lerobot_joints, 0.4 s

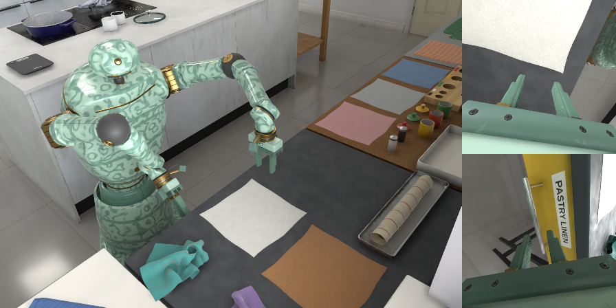R joints 132 -5 -142 127 -164 82 38, 505 -57 726, 70 0 -71, 71 1 70, 28. L joints 133 19 -125 62 -85 94 -85, 676 189 872, 0 0 -100, -100 -1 0, 49. Torso joints 142. Base. Camera 1378 -638 1734, -58 55 -60, 72 69 -6
{"right_j1.pos": 132.5, "right_j2.pos": -5.3, "right_j3.pos": -142.2, "right_j4.pos": 126.9, "right_j5.pos": -164.0, "right_j6.pos": 82.3, "right_j7.pos": 38.5, "right_grip.pos": 26, "left_j1.pos": 132.7, "left_j2.pos": 19.0, "left_j3.pos": -125.4, "left_j4.pos": 61.9, "left_j5.pos": -85.3, "left_j6.pos": 94.1, "left_j7.pos": -85.1, "left_grip.pos": 45, "t1.pos": 141.7, "forward.pos": 0.0, "left.pos": 0.0, "turn_left.pos": 0.0}

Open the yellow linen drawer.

{"right_j1.pos": 130.3, "right_j2.pos": -7.8, "right_j3.pos": -145.9, "right_j4.pos": 121.4, "right_j5.pos": -164.1, "right_j6.pos": 77.4, "right_j7.pos": 41.5, "right_grip.pos": 26, "left_j1.pos": 132.6, "left_j2.pos": 18.9, "left_j3.pos": -125.4, "left_j4.pos": 61.7, "left_j5.pos": -85.3, "left_j6.pos": 94.1, "left_j7.pos": -85.2, "left_grip.pos": 45, "t1.pos": 142.2, "forward.pos": 0.1, "left.pos": 0.0, "turn_left.pos": 0.0}
